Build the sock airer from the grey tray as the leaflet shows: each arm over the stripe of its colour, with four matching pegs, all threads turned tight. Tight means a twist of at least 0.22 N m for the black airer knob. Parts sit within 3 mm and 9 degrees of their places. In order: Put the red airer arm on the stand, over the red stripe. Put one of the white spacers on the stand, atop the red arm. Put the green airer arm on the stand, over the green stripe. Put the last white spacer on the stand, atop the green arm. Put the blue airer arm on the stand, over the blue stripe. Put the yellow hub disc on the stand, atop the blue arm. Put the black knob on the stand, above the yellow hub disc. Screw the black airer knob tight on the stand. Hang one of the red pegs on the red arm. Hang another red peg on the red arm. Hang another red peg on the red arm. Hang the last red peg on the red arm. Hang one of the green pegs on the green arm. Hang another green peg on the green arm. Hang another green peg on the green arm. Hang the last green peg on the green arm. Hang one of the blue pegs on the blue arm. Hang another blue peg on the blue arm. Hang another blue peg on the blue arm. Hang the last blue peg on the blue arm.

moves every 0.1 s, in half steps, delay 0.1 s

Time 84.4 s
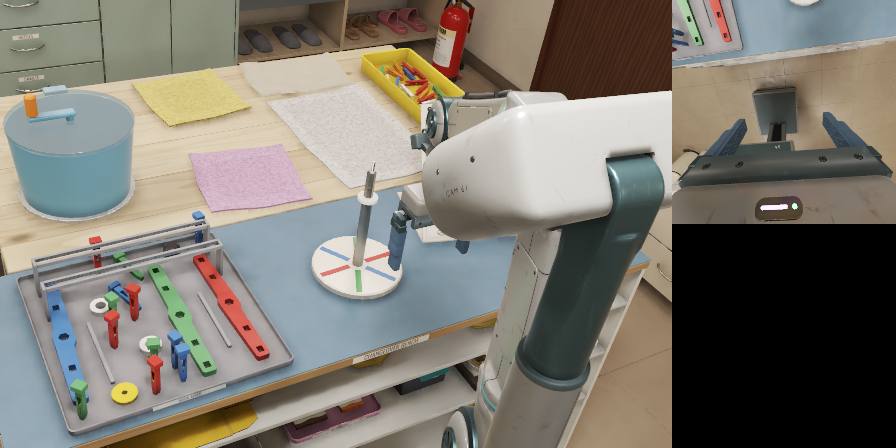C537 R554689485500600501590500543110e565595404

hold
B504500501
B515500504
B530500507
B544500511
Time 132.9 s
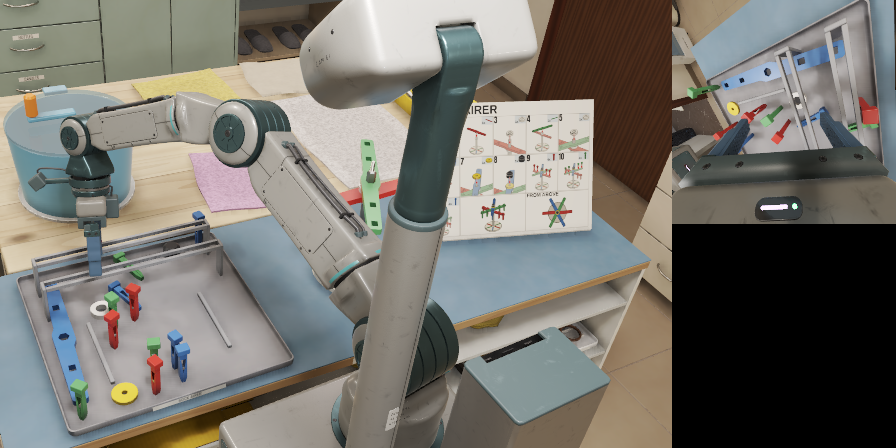C537 R417742526508594466478535591102e484654506

R500502500503514501500
R501504497508532502500
R499506496513550501500
R499506496517564501500
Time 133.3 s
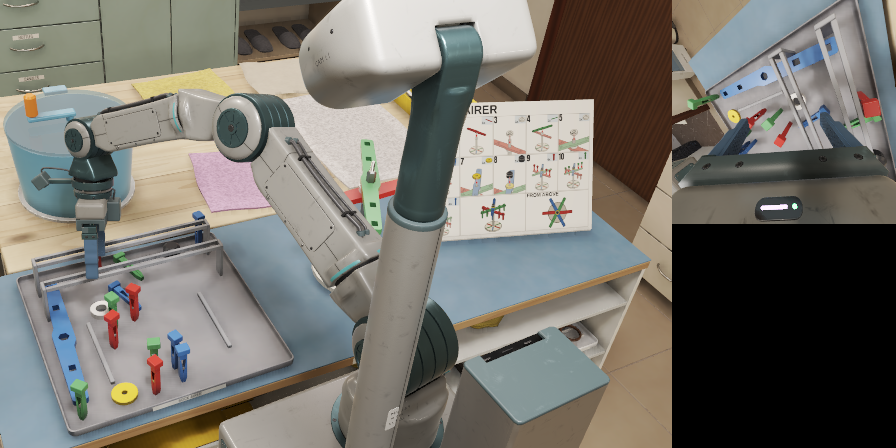C537 R417743526501595470497530595102e486648505

R498508497519572497500
R501508497523574495500
R502510496521574491500
R505508497520574490500
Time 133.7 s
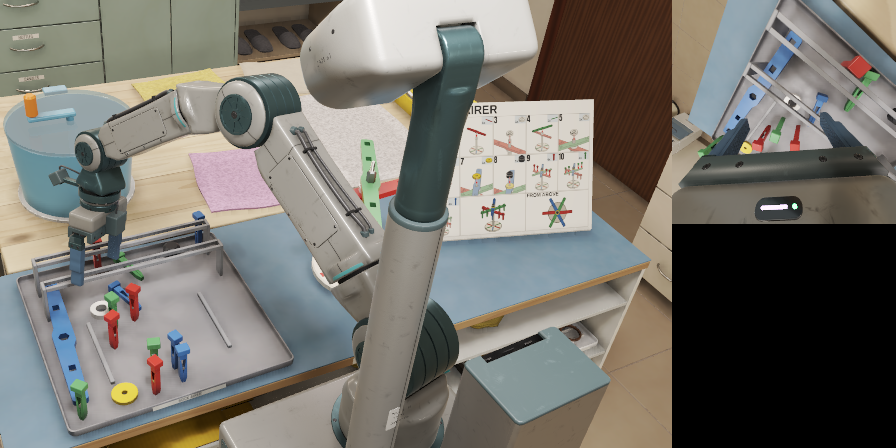C537 R417745525492599486546516587102e486638496

R506508498518574488500
R507506496516570487460
R507506496510556489460
R505504497506540491464
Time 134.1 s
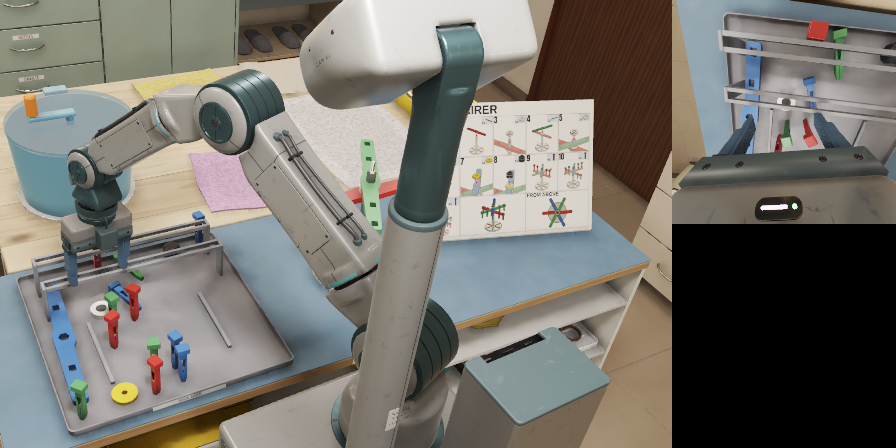C537 R418746525496600499580504560069e481635488

R503502501503522493500
hold
R500500500500502500500
hold
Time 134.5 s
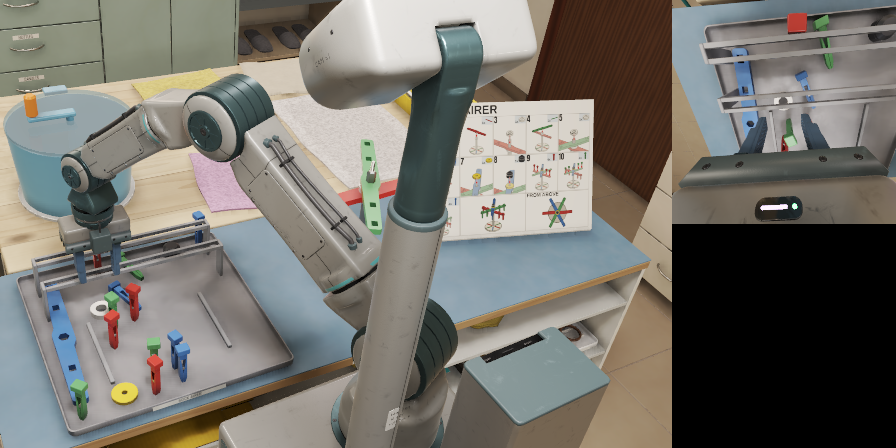C537 R419747525499600501588500548049e478635484

hold
hold
hold
R500518500502500499500
R497538499
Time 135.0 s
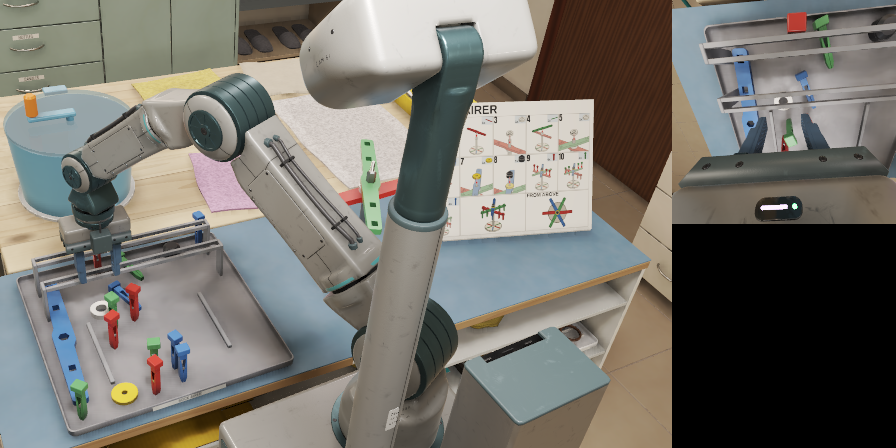C537 R419748525499600502588500548049e478635484

R497558499
R497564499
R500558500
R500546500
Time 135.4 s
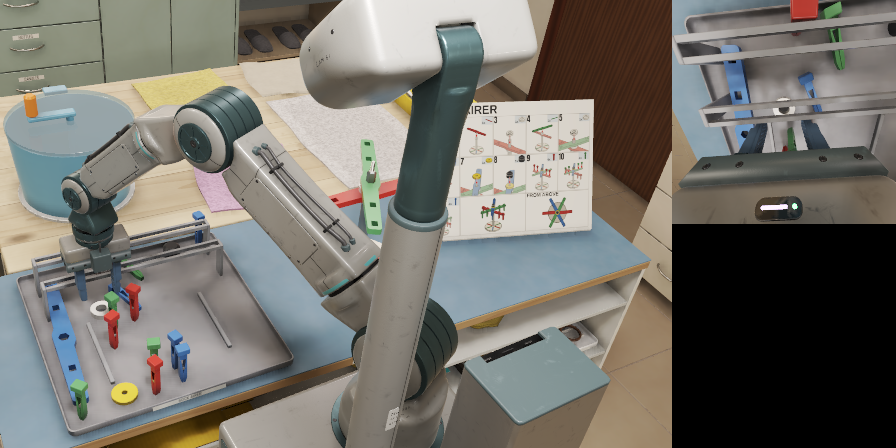C537 R418760524500600502588499548049e473642486

R501534502
R501526502
R500514500
hold
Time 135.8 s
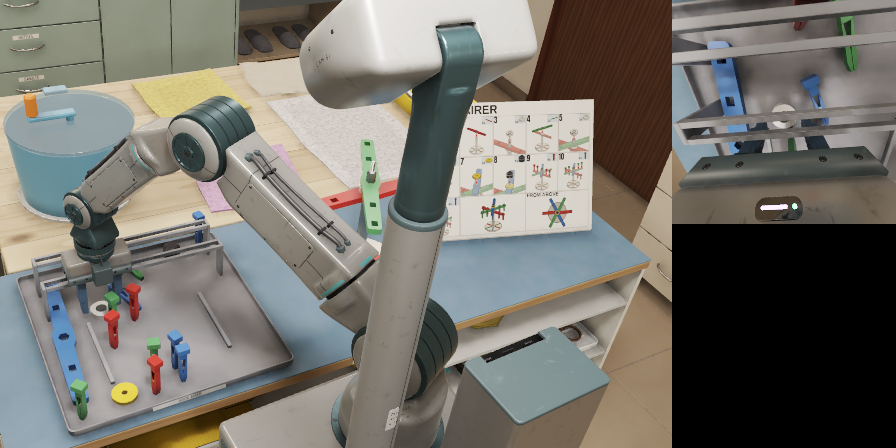C537 R418765524500600502588499548049e472646487

hold
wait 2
R501506502
R503514501498502501500
R503518501
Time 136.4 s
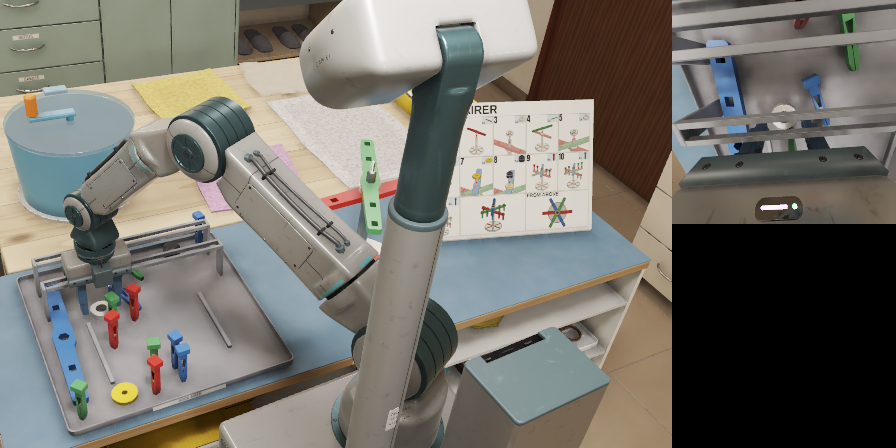C537 R419766524500600502588499548049e472647487

R500514500
R497508499
R499504498
hold
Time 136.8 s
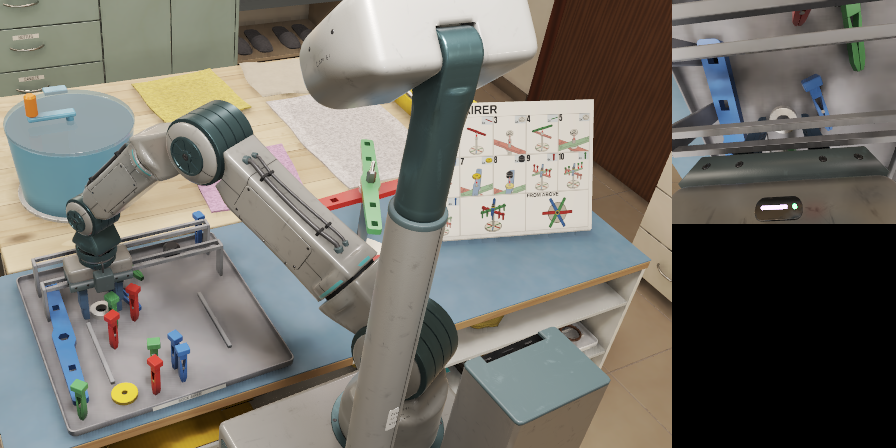C537 R418769524499600501588500547049e471648488

hold
hold
R500500500500500500478
hold
hold
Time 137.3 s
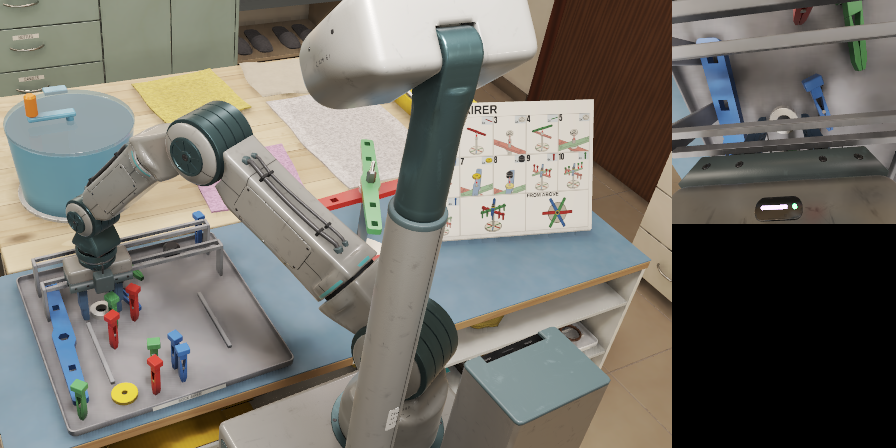C537 R419769524499600501588500547039e471648488

hold
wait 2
R505488492
R507474486
R509464485
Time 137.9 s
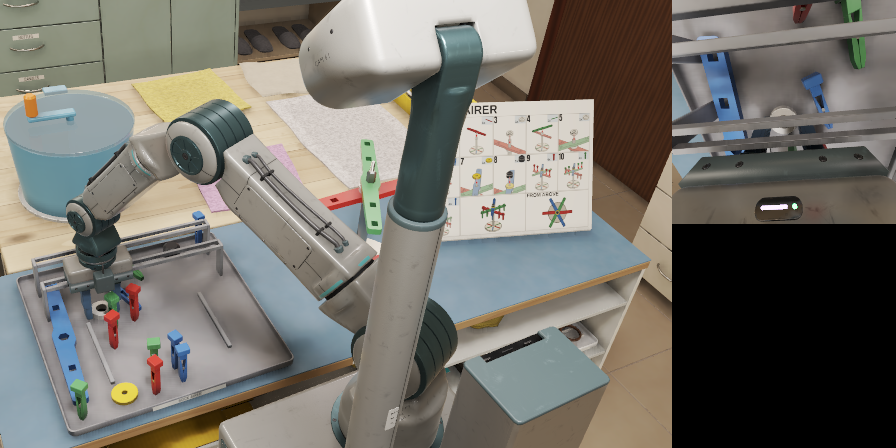C537 R419767523499600501588500547039e472645487

R510462486499500498500
R506460491
R502456496
R500454500
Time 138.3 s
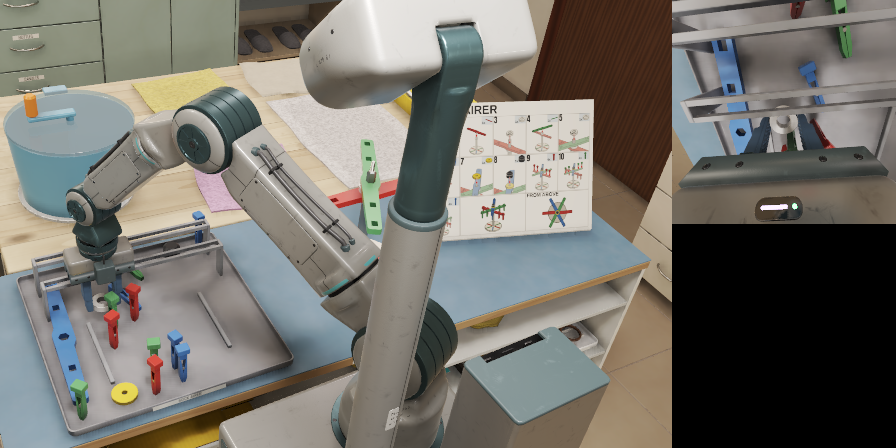C537 R420758521500600501588500547039e475639484

R501454502
R501454502
R503456501
R507464503
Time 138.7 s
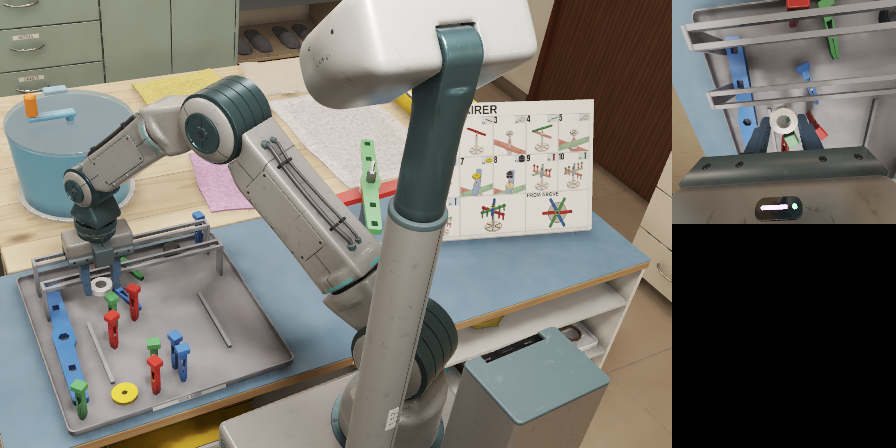C537 R420750521500600501588500547039e477635483

R515472505
R533474514
R553470523500502500500
R580460534500506500500
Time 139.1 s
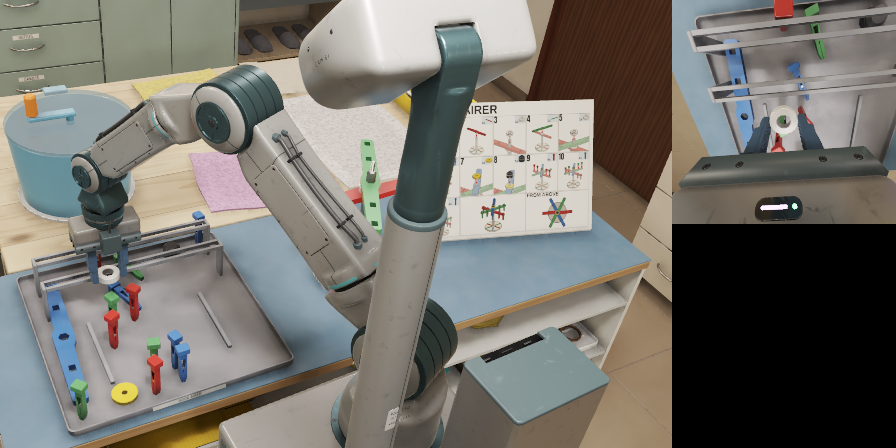C537 R425744523500600501588500547039e481631482

R597452542502512499500
R609446546501514497500
R613444548499516498500
R614444550500516500500
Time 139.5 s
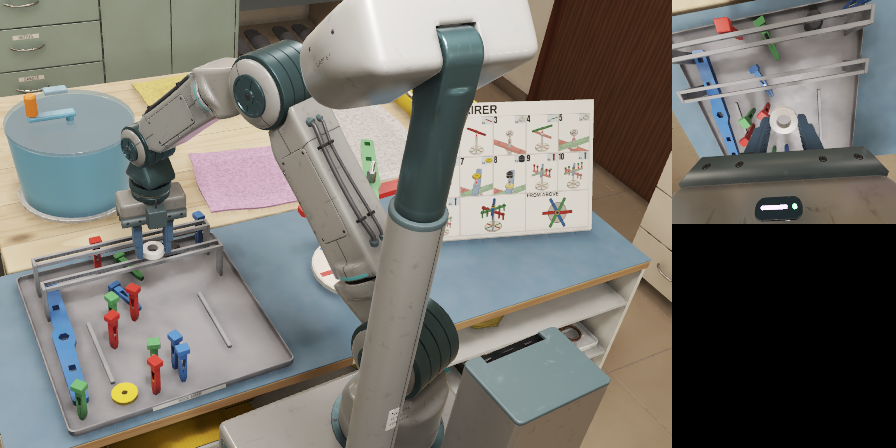C537 R445734532500600502592499540039e493621483

R616444549500516500500
R616442549500516500500
R614442550499518498500
R613442548499518498500
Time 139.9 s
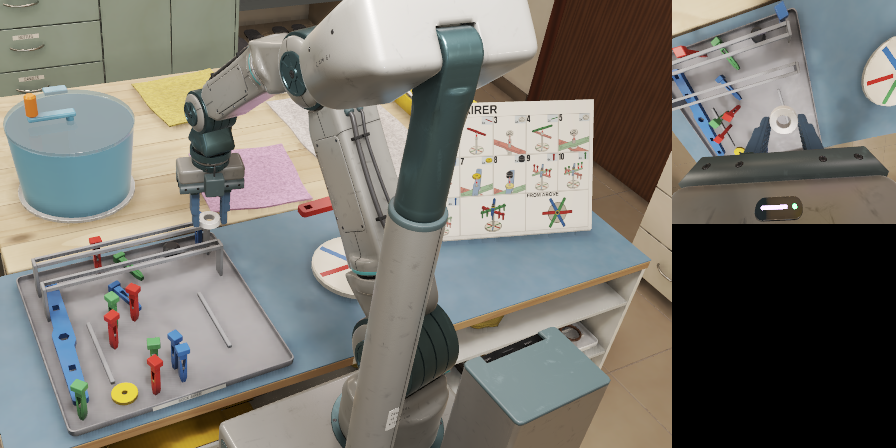C537 R469722542500600502596500528039e508612482

R613444548500516500500
R616446549500516500500
R617448550500516500500
R617452550500516500500
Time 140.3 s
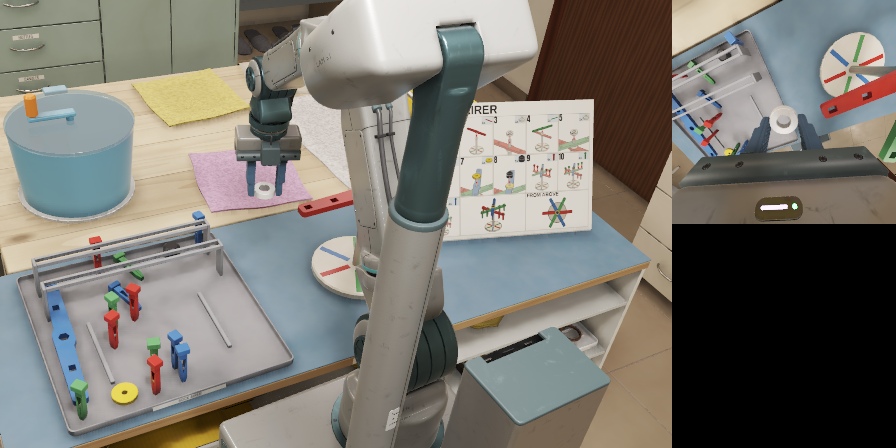C537 R496709553500600501599500515039e521606480

R617454548500516500500
R620460548500514500500
R620466548500512500500
R615478544500510500500
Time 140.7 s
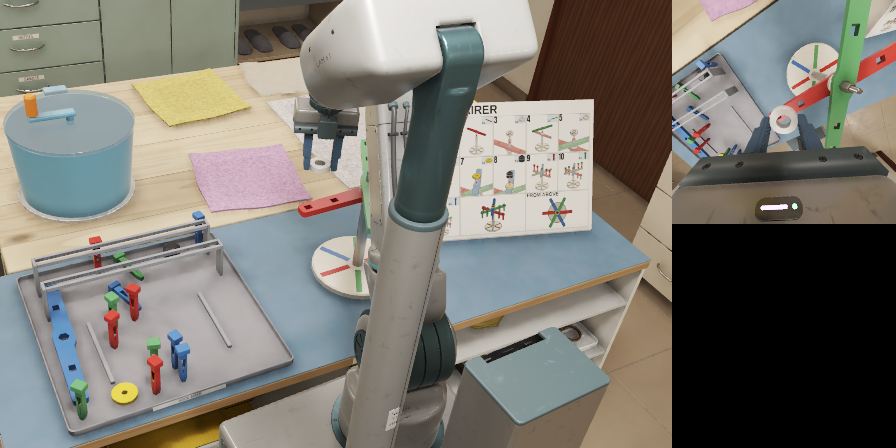C537 R520701563500600501600500505039e530606482

R605488539499508498500
R582498530
R559502521502502499500
R533504510
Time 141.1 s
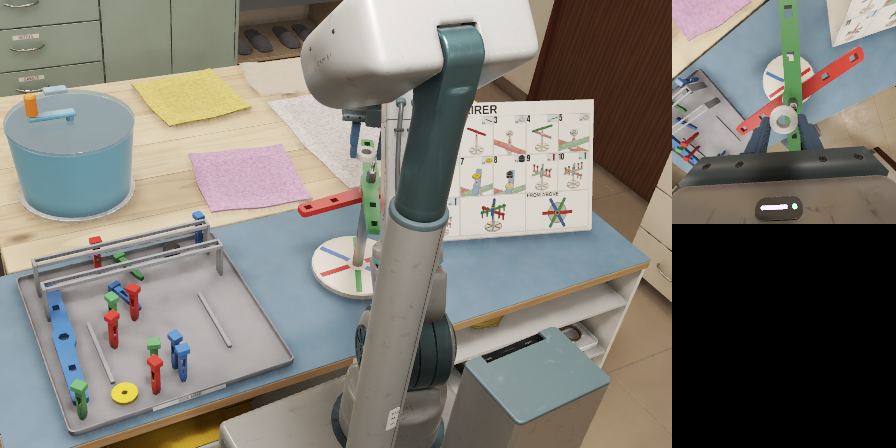C537 R537699569500600501600500502039e534607486

hold
R501502502
hold
hold
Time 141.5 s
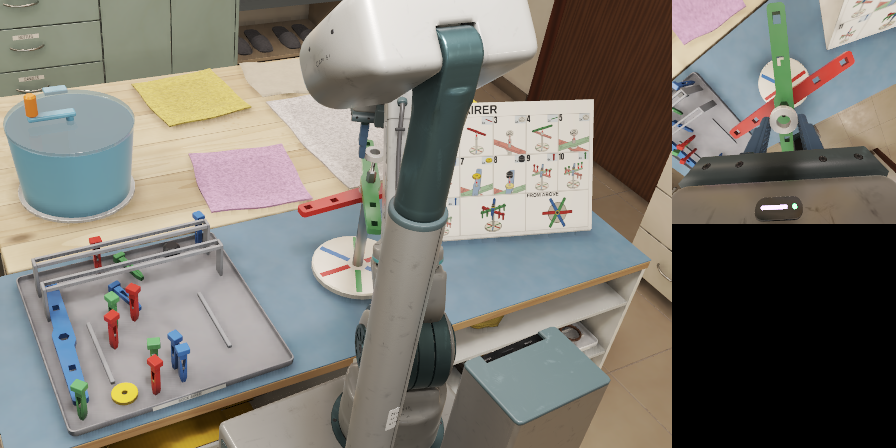C537 R540700570500600501600500501039e535608487

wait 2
R500512500
R500526500498500501500
R500536500
R500534500
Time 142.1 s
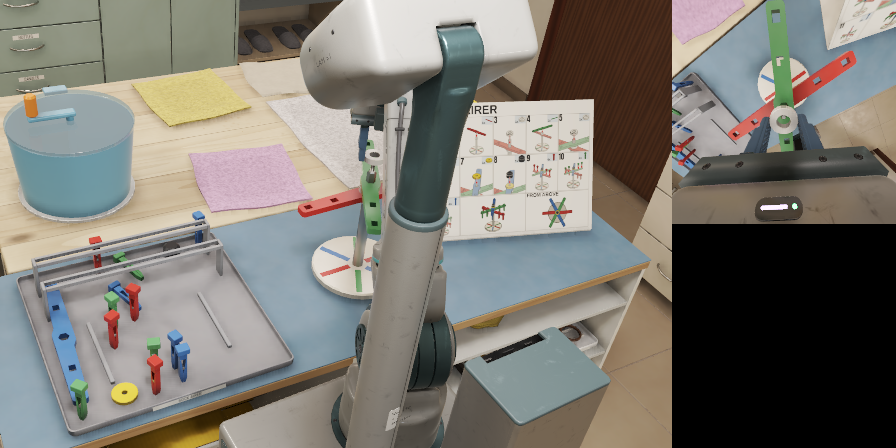C537 R540703570500600501600500501039e535609489

R500526500
R499520498
R500518500
R500520500
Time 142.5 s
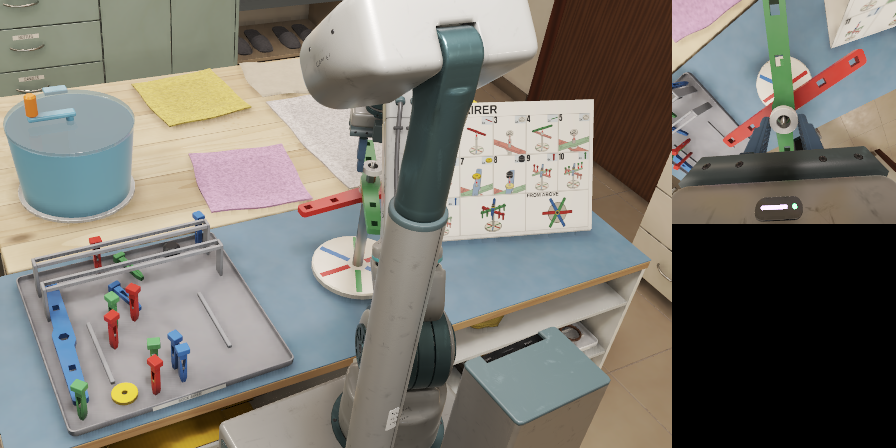C537 R540709570500600501600500501039e535610491

R500522500
R500524500
R500516500
hold
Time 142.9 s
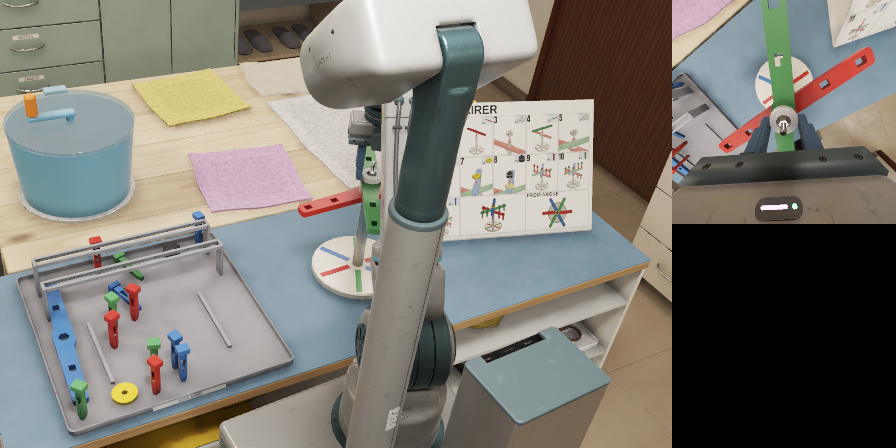C537 R540713570500600501600500501039e534611492

hold
R500502500500500500511
hold
hold
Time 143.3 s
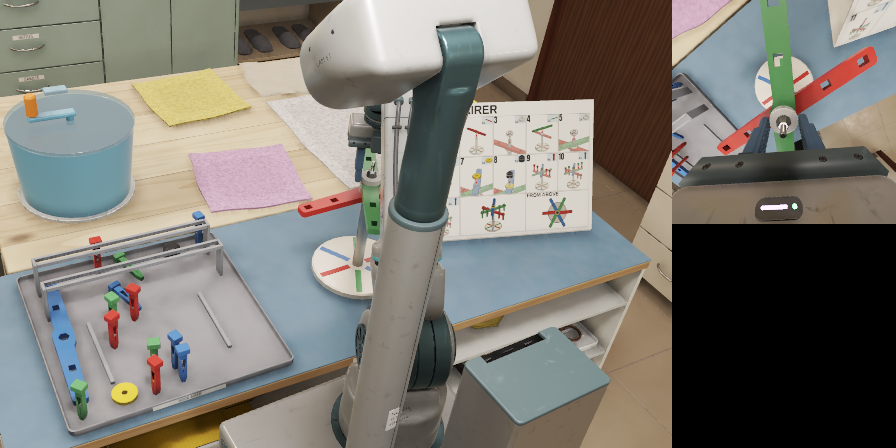C537 R540714570500600501600500501050e534611492

hold
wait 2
R499478498
R498454497500500500497
R497426495
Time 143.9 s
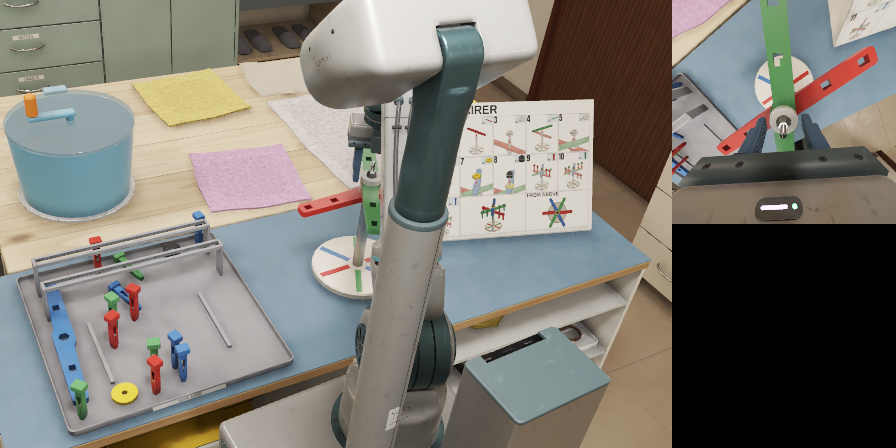C537 R540712570500600501600500501050e534611492

R496406493
R495384492
R491374487
R486376485
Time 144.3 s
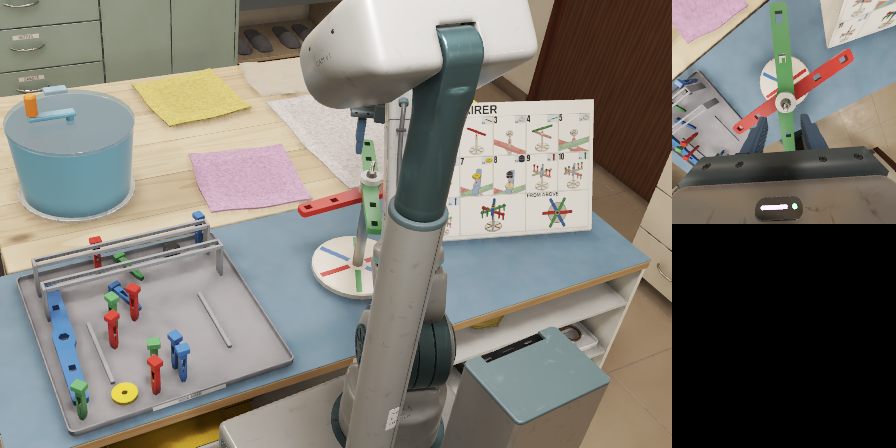C537 R539690568500600501600500501047e535605482

R475390483
R458414480498498501500
R439440473500496500500
R415466465500496500500
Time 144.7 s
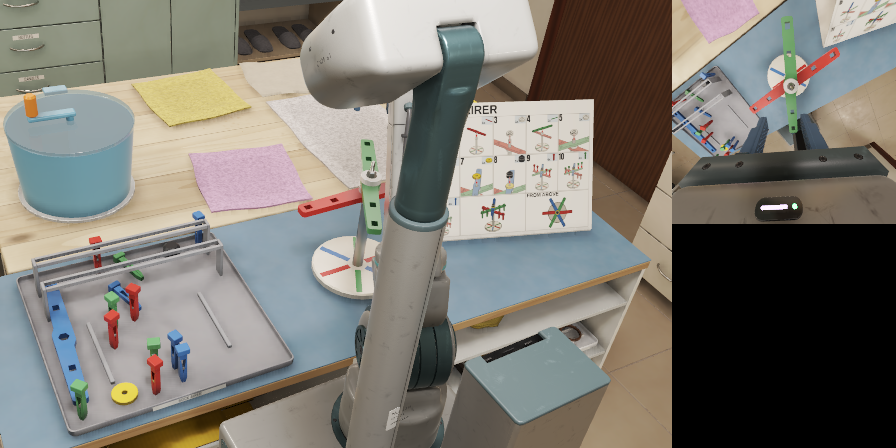C537 R532670564499600501600501502047e534602475

R393488457
R382512455499496498500
R378528456499496498500
R378540456500496500500
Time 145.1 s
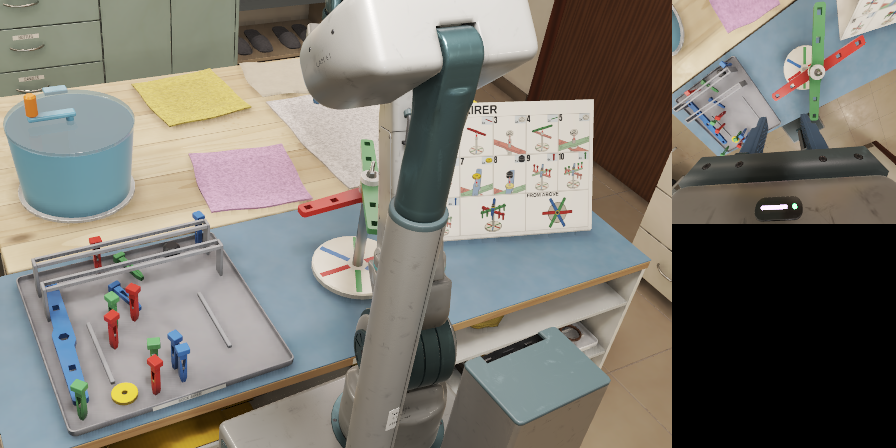C537 R510668556500600501600500505047e530600469

R381548456501496502500
R383554457
R384558459498496501500
R386560460500496500500
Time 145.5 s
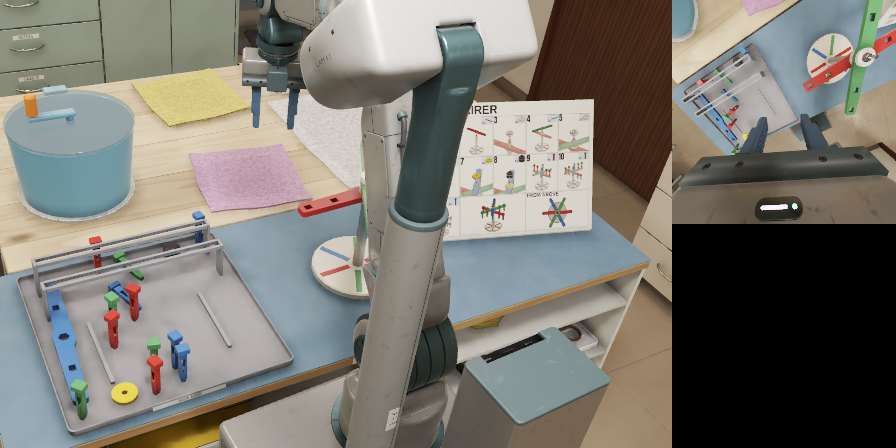C537 R485678547500600501600500507047e523601469

R386564460500496500500
R389566458500494500500
R391568457500494500500
R393572457501494502500
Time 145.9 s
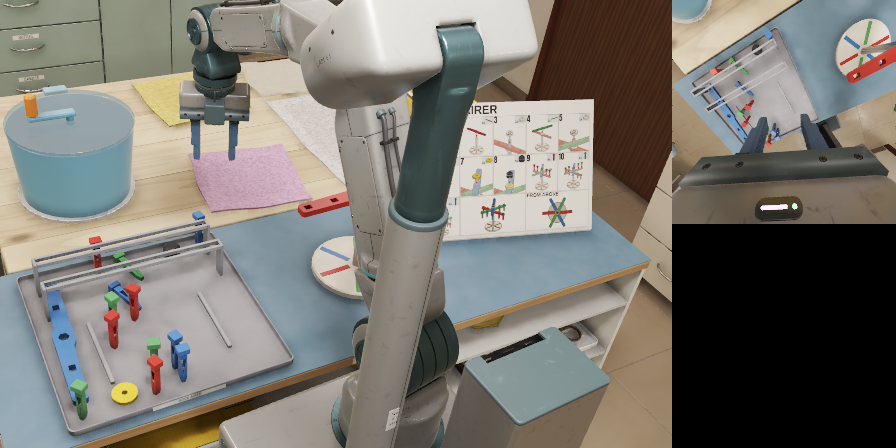C537 R462692539500600501599500511047e513606473

R395574456501492502500
R399578456501492502500
R401582455500490500500
R406588454500490500500
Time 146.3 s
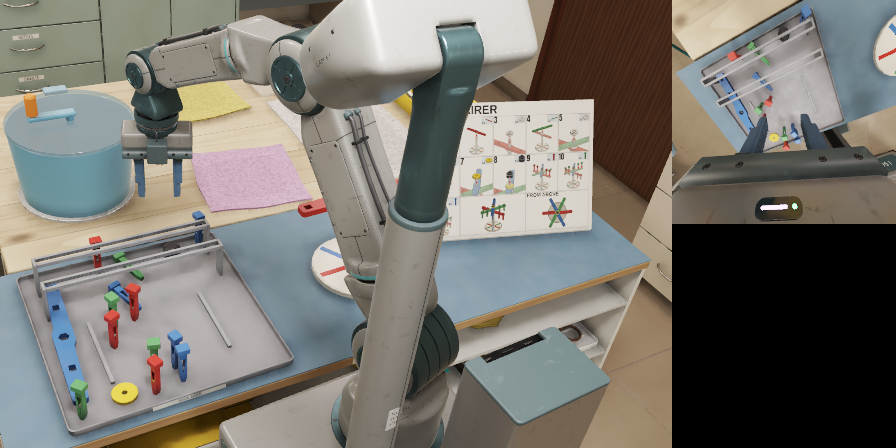C537 R443706531500600501599500515047e503611475

R410592454501488502500
R416594452499486503500
R421598452499486503500
R428604452500484500500
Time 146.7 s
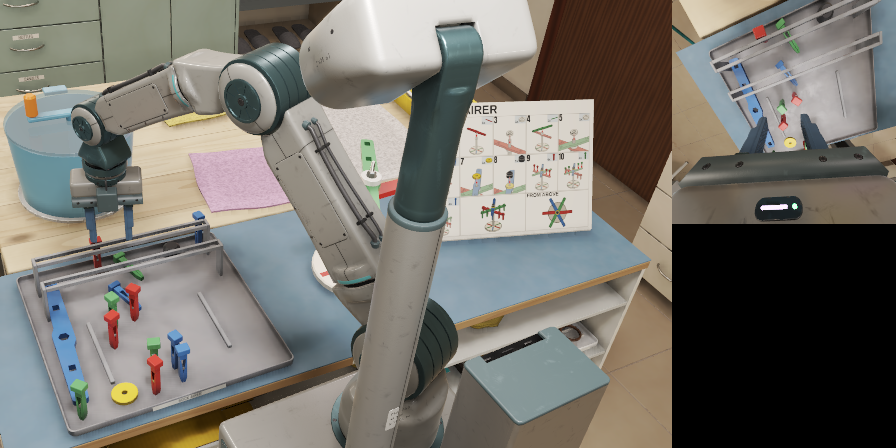C537 R422727520500600501597500525047e485624478

R435606452500482500500
R446602454501482502500
R458592461501484502500
R472572468501488502500
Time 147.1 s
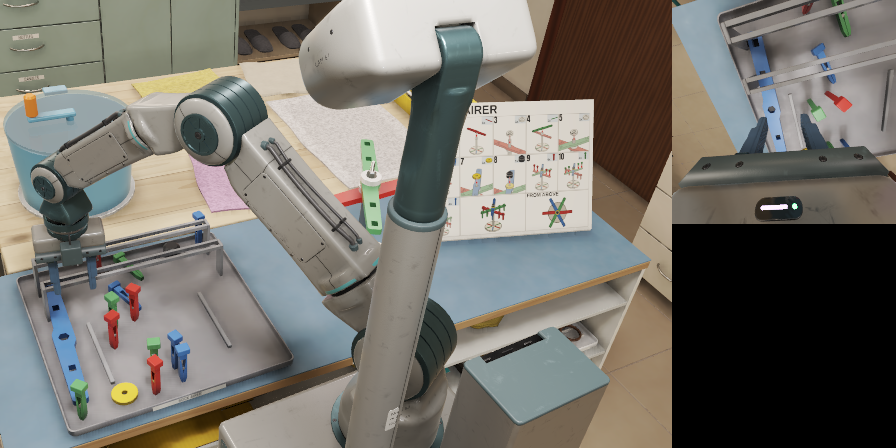C537 R410746511500600501594500535047e475635479

R481552479500490500500
R491528487
hold
R500500500
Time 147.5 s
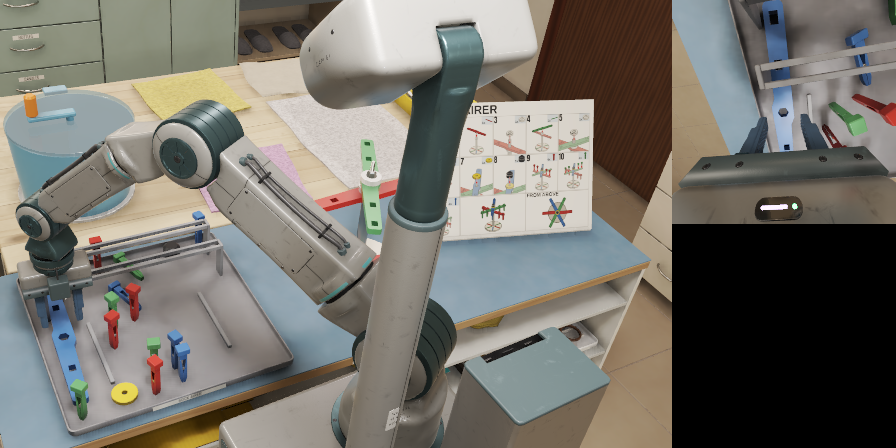C537 R406758506500600501591499542047e469643478

hold
hold
hold
hold
R500516500501500502500
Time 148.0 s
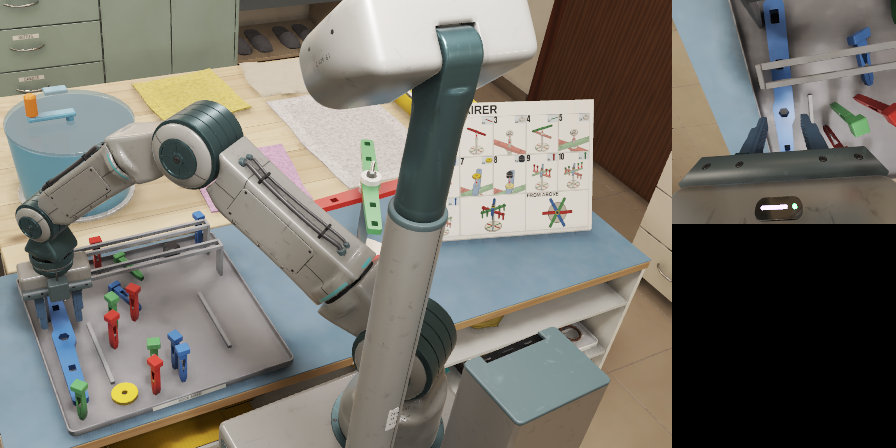C537 R406758506500600501591499542047e469643478

R500534500
R500544500
R500540500
R500534500
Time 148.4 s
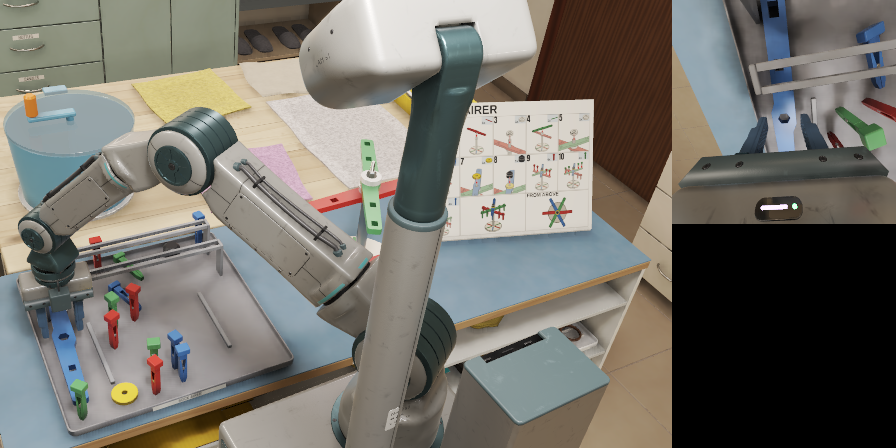C537 R406766506500600502591500542047e466647479

R500526500
R500514500
hold
R500500500
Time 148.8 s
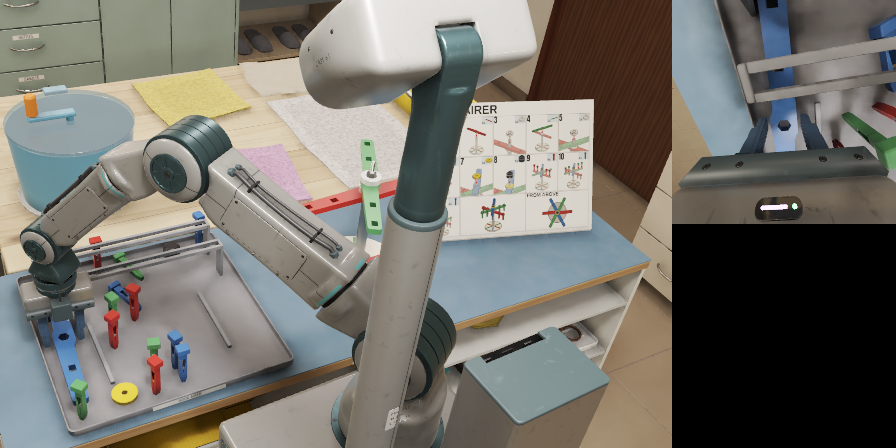C537 R406769506499600502591500542047e465649479

hold
hold
R501500502500500500479
hold
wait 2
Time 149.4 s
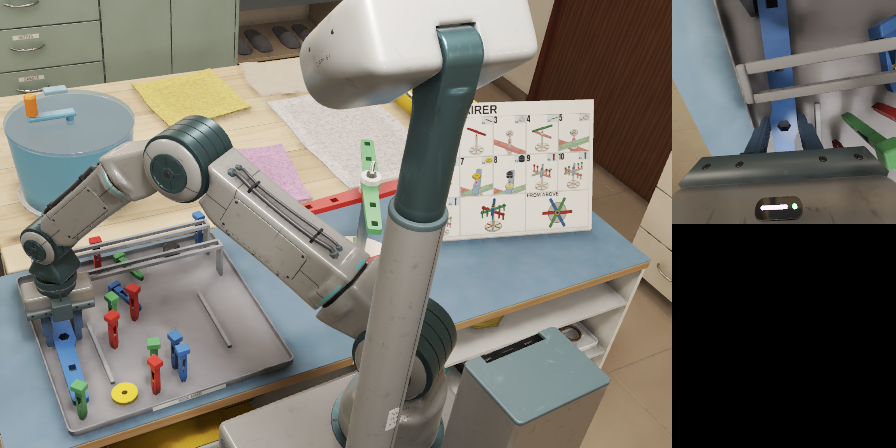C537 R406769506499600502591500542038e465649479

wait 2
R500492500498502501500
R502482499494504499500
R506470501488510496500
R508462502480518492500
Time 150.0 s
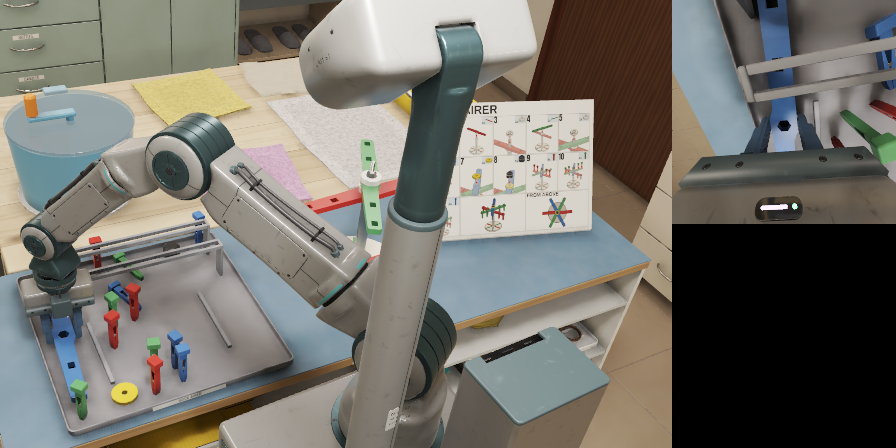C537 R406766506500600498592500539038e467648481

R511454502475524490500
R512450500470526491500
R514452488470522491500
R520456475473514491500
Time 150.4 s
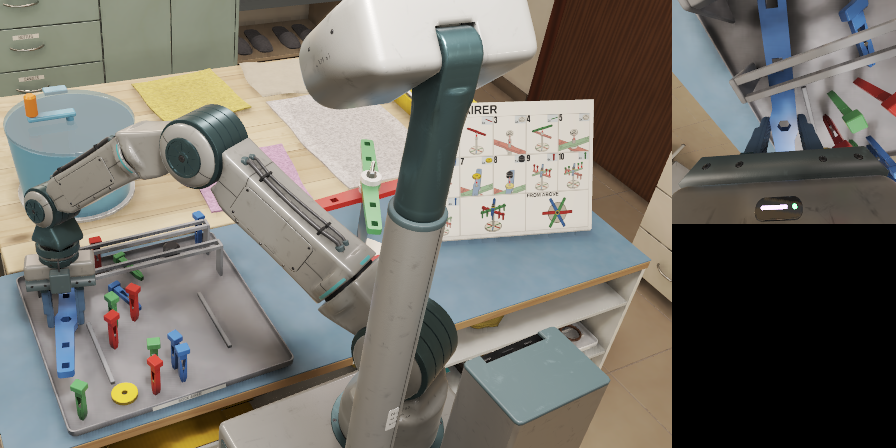C537 R409757505505597478598500522038e471648487

R528454451478504493500
R537450428481494493500
R547448407486482493500
R554448400491474494500
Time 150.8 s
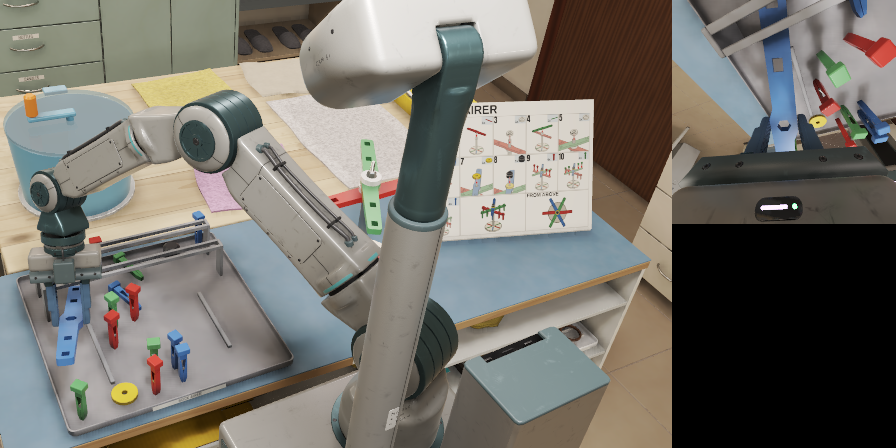C537 R416747492510593466597498525038e475639485

R560442413498468497500
R565436438502466499500
R569426474507462503500
R573420505509460506500
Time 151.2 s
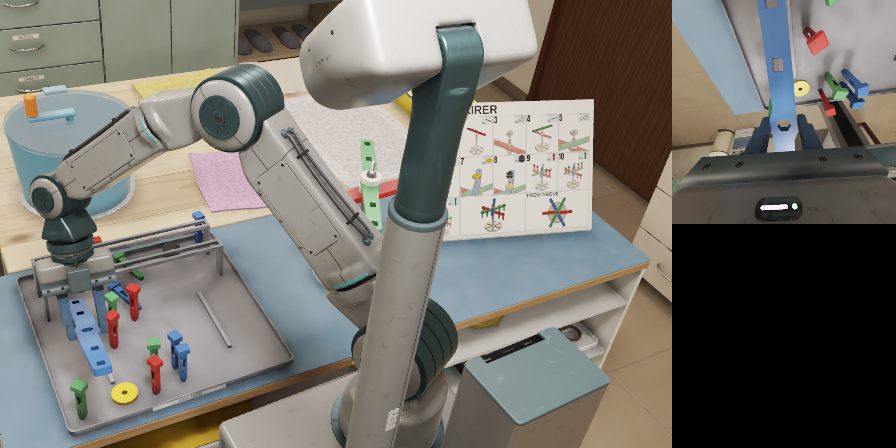C537 R428734479518594470588498547038e484624477

R581414536512458511500
R586416558513460513500
R590426572512466514500
R594438582509472511500
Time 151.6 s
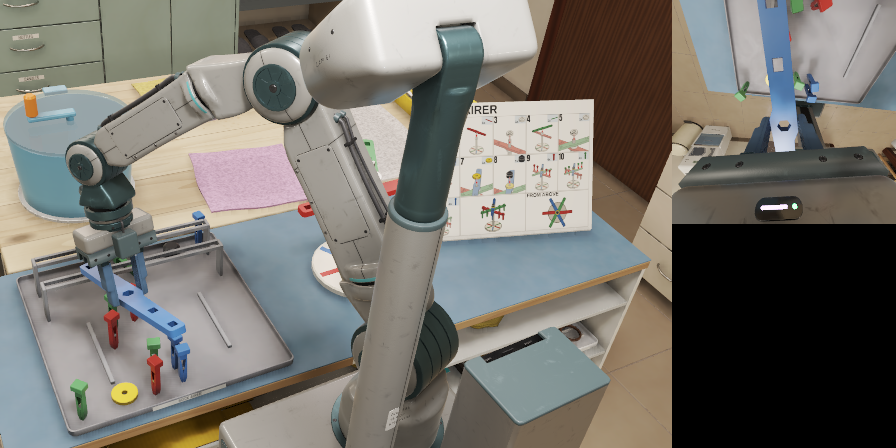C537 R445717488516597482573500569038e502609471

R597450587509478511500
R600458587508482509500
R600464587507484510500
R600466587505486508500
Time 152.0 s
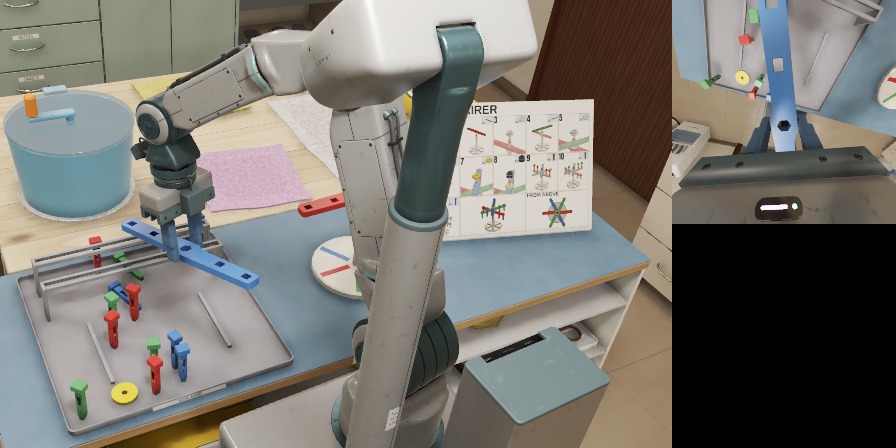C537 R465708506511599490562502578038e518602467

R601472589505488508500
R601474589505490508500
R601478589504490507500
R601480589506492506500
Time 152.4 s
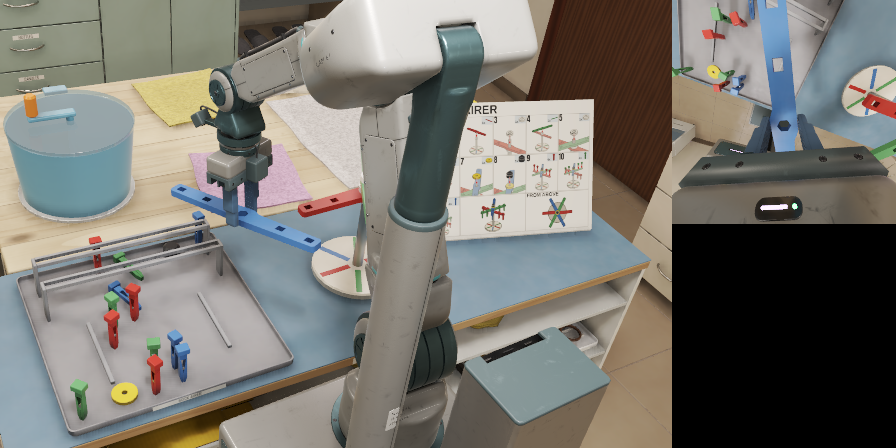C537 R487703524505600494555503583038e528599466

R602482591506492506500
R602482591504492507500
R601486592504494507500
R601488592503494505500
